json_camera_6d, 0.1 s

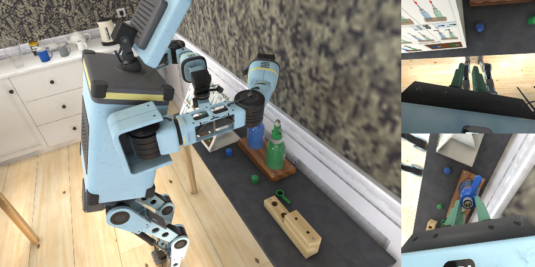R 253 -129 1240, -1 74 67, 51 -58 64, 31. L 21 -67 1276, 11 78 61, 12 60 -79, 20. Base. Camera 941, -11 -79 -61
{"right": {"position": [0.253, -0.129, 1.240], "rotation": [-0.860, -0.352, 0.370, 0.511, -0.576, 0.638], "gripper": 0.031}, "left": {"position": [0.021, -0.067, 1.276], "rotation": [0.987, -0.159, 0.033, 0.124, 0.603, -0.788], "gripper": 0.020}, "base": [0.000, 0.000, 0.000]}

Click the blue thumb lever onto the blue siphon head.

{"right": {"position": [0.253, -0.132, 1.239], "rotation": [-0.860, -0.349, 0.372, 0.511, -0.572, 0.642], "gripper": 0.000}, "left": {"position": [0.021, -0.067, 1.276], "rotation": [0.987, -0.159, 0.032, 0.123, 0.603, -0.788], "gripper": 0.020}, "base": [0.000, 0.000, 0.000]}
